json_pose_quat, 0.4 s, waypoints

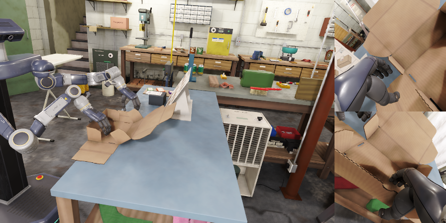R 535 66 16, 4 1 -100, 99 16 4, 74, tips 15 2 124, 21 92 125, 4 92 125, -12 92 122, -28 93 108. L 607 277 68, 3 0 -100, -100 6 -3, 50, tips 15 -14 124, 21 -80 125, 4 -79 125, -13 -80 122, -28 -82 109. Base. Camera 1120 -826 575, -23 90 -38, 96 27 7
{"right": {"position": [0.535, 0.066, 0.016], "rotation": [0.011, 0.648, 0.762, 0.014], "gripper": 0.074, "thumb": [0.015, 0.002, 0.124], "index": [0.021, 0.092, 0.125], "middle": [0.004, 0.092, 0.125], "ring": [-0.012, 0.092, 0.122], "little": [-0.028, 0.093, 0.108]}, "left": {"position": [0.607, 0.277, 0.068], "rotation": [0.012, -0.686, 0.727, -0.012], "gripper": 0.050, "thumb": [0.015, -0.014, 0.124], "index": [0.021, -0.080, 0.125], "middle": [0.004, -0.079, 0.125], "ring": [-0.013, -0.080, 0.122], "little": [-0.028, -0.082, 0.109]}, "base": [0.000, 0.000, 0.000]}

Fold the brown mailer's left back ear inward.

{"right": {"position": [0.532, 0.065, 0.005], "rotation": [-0.001, 0.646, 0.763, 0.001], "gripper": 0.072, "thumb": [0.015, 0.002, 0.125], "middle": [0.004, 0.087, 0.127]}, "left": {"position": [0.614, 0.337, 0.039], "rotation": [-0.052, -0.735, 0.675, 0.045], "thumb": [0.015, -0.015, 0.125], "ring": [-0.013, -0.079, 0.122], "little": [-0.028, -0.081, 0.109]}}
